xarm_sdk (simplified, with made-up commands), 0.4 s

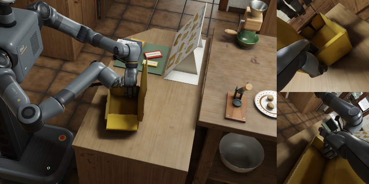R 541 -37 937, 12 2 -99, -16 99 0, 0, tips 67 95 79, 27 81 105, 6 85 111, -16 79 106. L 586 88 826, 4 -1 -100, -19 98 -1, 5, tips 17 -37 122, 25 -59 124, 6 -59 124, -14 -60 121. Base. Camera 861 -1195 2179, -12 69 -72, 98 21 4
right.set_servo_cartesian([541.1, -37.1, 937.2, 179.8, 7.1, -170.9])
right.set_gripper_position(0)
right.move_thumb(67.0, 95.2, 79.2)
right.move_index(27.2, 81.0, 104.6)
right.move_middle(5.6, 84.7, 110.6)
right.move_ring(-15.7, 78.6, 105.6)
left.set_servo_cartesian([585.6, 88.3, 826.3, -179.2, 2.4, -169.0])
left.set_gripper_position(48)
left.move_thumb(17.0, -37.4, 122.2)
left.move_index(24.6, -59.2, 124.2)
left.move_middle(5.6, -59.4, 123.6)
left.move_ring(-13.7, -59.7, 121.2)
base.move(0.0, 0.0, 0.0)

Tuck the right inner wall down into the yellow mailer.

right.set_servo_cartesian([577.8, -119.3, 959.7, 175.5, 5.3, -170.8])
right.move_thumb(66.8, 95.2, 79.4)
right.move_index(27.2, 81.6, 105.4)
right.move_middle(5.6, 84.0, 110.6)
right.move_ring(-15.7, 78.5, 105.5)
left.set_servo_cartesian([585.8, 88.5, 823.9, -179.2, 2.3, -169.0])
left.set_gripper_position(0)
left.move_thumb(17.0, -44.4, 120.2)
left.move_index(24.6, -55.2, 123.2)
left.move_middle(5.6, -58.4, 123.6)
left.move_ring(-13.7, -58.7, 121.0)
